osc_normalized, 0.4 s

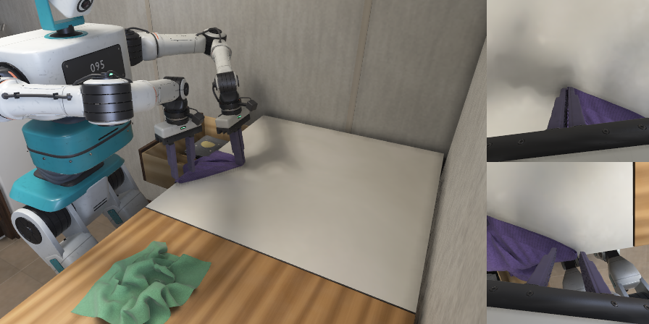R 314 86 837, 0 0 -100, -42 -91 0, 49. L 433 245 816, 16 -2 -99, -12 -99 0, 4. Base. Camera 841 -700 1417, -33 79 -51, 92 38 -1

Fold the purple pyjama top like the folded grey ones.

[-0.032, -0.007, -0.138, 0.000, 0.000, 0.000, 0.24, 0.000, 0.000, 0.000, 0.000, 0.000, 0.000, 0.96, 0.000, 0.000, 0.000]
